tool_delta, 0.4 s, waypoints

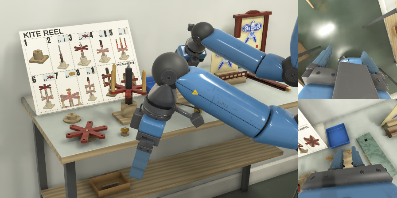R 131 547 1566, -22 74 63, 95 0 33, 28. L -10 521 863, -26 97 5, 17 0 99, 94. Base. Camera 675, 0 40 92, 100 -1 0

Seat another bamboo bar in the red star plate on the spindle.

R476500550499500501500 B500500500
